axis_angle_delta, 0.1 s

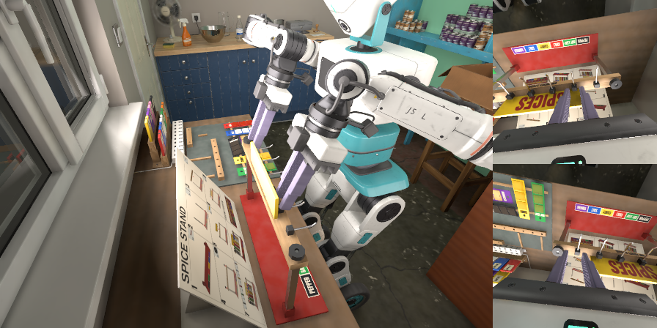R 431 92 275, 34 -2 -94, 3 100 -1, 34. L 440 337 277, 37 -1 -93, 4 100 0, 24. Base. Camera 605 701 664, -19 -78 -60, -97 26 -3

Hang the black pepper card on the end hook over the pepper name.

right position: 0.3 -4.7 1.5; rotation: -0.26 0.39 0.88 9.1; gripper: 4.9
left position: -0.1 -0.6 3.3; rotation: -0.88 0.43 0.22 1.2
base: 0.0 0.0 0.0
